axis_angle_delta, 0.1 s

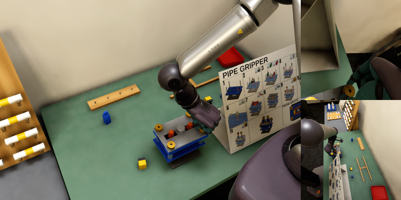R 353 -20 128, 1 0 -100, -81 -59 0, 8, tips 18 30 124, 17 62 125, 7 45 63, -10 43 56, -22 42 51. Camera 64 433 807, 53 -43 -73, -63 -78 0

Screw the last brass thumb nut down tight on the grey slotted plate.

position: -0.1 0.1 0.0; rotation: 0.02 0.01 -1.00 28.5; gripper: 0.6; thumb: 0.0 -0.1 0.0; index: -0.1 0.1 0.0; middle: 0.0 0.0 0.0; ring: 0.0 0.0 0.0; little: 0.0 0.0 0.0
